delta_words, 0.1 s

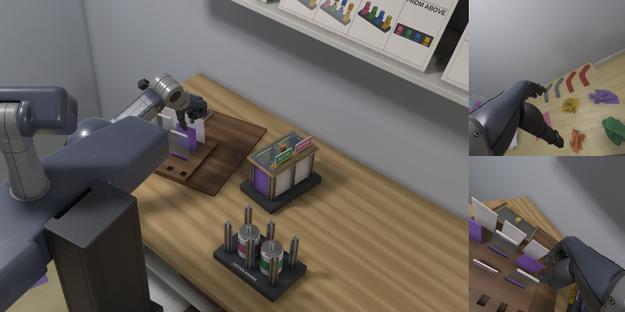R -126 1149 1449, 1 100 2, 48 -2 88, 12, tips 15 28 124, 15 66 126, 6 43 74, -10 40 66, -21 39 59. L -764 955 1070, 0 100 0, 85 0 -53, 96, tips 15 12 123, 21 -106 124, 4 -106 125, -13 -107 122, -28 -104 102. Base. Camera 1292, 1 66 75, 100 -1 0

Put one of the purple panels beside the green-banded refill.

R left 8 down 6 away 16 tipaway 0 close 1t500500500i499501500m500500499r500501499l500500500 L right 0 B500500500
